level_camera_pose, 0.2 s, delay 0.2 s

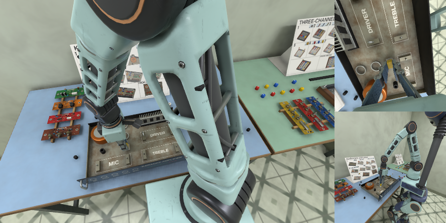R -177 594 266, 0 100 0, 24 0 -97, 16. Base. Camera 645, 0 81 59, 100 0 0
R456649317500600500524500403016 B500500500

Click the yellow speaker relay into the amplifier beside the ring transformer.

R456649317500600500524500403000
